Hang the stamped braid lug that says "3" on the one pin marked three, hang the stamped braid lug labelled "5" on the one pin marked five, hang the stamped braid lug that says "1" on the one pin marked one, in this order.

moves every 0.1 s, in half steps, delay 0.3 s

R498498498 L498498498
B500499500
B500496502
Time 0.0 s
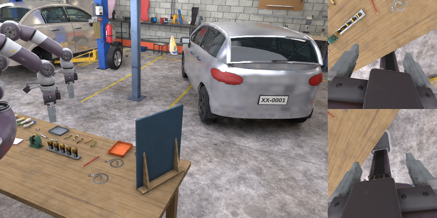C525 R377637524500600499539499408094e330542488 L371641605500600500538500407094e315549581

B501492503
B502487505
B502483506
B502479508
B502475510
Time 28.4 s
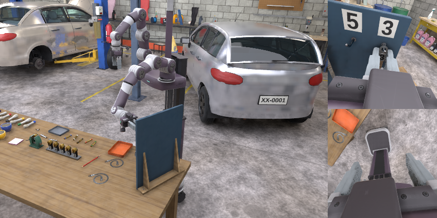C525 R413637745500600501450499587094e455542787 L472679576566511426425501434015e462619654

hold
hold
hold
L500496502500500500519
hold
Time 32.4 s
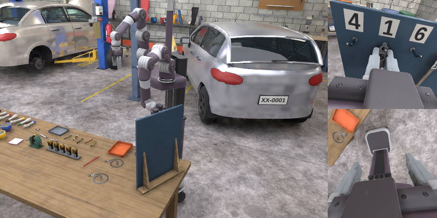C525 R413637745500600501450499587094e455542787 L516679614566510426425501433015e476604657

L490496512523500522500
L491496514525500523500
L491496516527500521500
L491492514525500521500
L490488512520500518500
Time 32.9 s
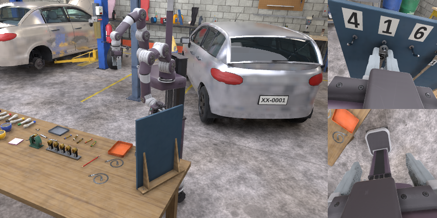C525 R413637745500600501450499587094e455542787 L514678616564528428425501434015e478593660

L492486512513500512500
L493484514
L489478515
L480476510
L462478496
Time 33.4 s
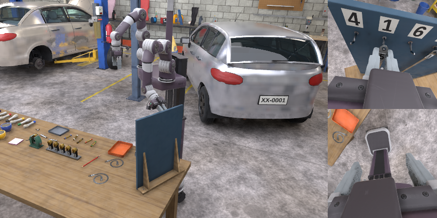C525 R413637745500600501450499587094e455542787 L511677619557552436425501434015e483578665

L448484476
L433492453
L426498438
L423498434
L423498434500502502500
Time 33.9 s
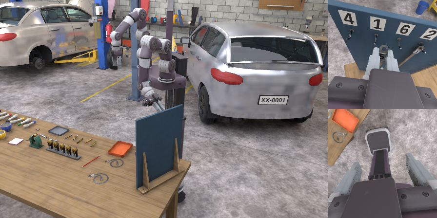C525 R413637745499600501450499587094e455542787 L503671619557552436425501434015e479574669

L426498438
L436498446
L457500458
L477506470
L498510480
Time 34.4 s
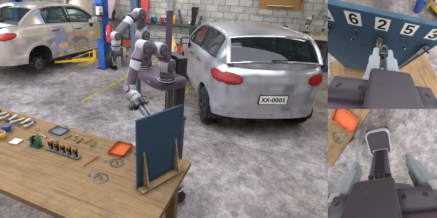C525 R413637745499600501450499587094e455542787 L481672599557552437425502433015e469583663

L508510490
hold
hold
hold
hold
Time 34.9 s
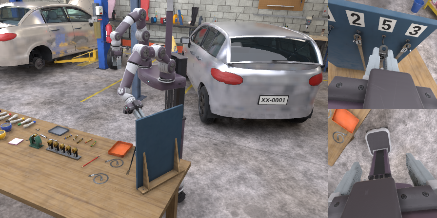C525 R413637745500600501450499587094e455542787 L477674593557552436425501434015e468586660

hold
hold
L502498502
hold
hold
